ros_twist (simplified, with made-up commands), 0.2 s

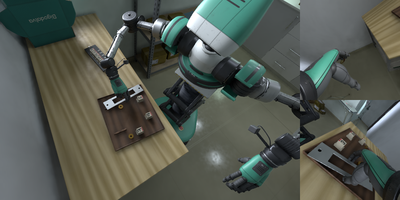R 446 -231 25, 1 9 -100, 13 99 9, 55, tips 15 11 124, 24 81 125, 6 81 125, -10 40 59, -21 40 53. L 383 416 175, 0 -1 -100, -100 1 0, 96, tips 15 12 123, 21 -106 124, 4 -106 125, -13 -107 122, -28 -104 102. Base. Camera 697 163 786, -40 -30 -86, -72 69 9

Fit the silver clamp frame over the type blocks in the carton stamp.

right_twist: {linear: {x: 0.000, y: 0.001, z: 0.053}, angular: {x: 0.00, y: 0.00, z: 0.00}}
right_gripper: {position: 0.040}
right_thumb: {thumb_x: 0.000, thumb_y: 0.000, thumb_z: 0.000}
right_index: {index_x: 0.000, index_y: 0.000, index_z: 0.000}
right_middle: {middle_x: 0.000, middle_y: 0.000, middle_z: 0.000}
right_ring: {ring_x: 0.000, ring_y: 0.004, ring_z: -0.009}
right_little: {little_x: -0.002, little_y: 0.004, little_z: -0.006}
left_twist: {linear: {x: 0.000, y: 0.000, z: 0.000}, angular: {x: 0.00, y: 0.00, z: 0.00}}
left_gripper: {position: 0.096}
left_thumb: {thumb_x: 0.000, thumb_y: 0.000, thumb_z: 0.000}
left_index: {index_x: 0.000, index_y: 0.000, index_z: 0.000}
left_middle: {middle_x: 0.000, middle_y: 0.000, middle_z: 0.000}
left_ring: {ring_x: 0.000, ring_y: 0.000, ring_z: 0.000}
left_little: {little_x: 0.000, little_y: 0.000, little_z: 0.000}
cmd_vel: {linear: {x: 0.000, y: 0.000}, angular: {z: 0.00}}
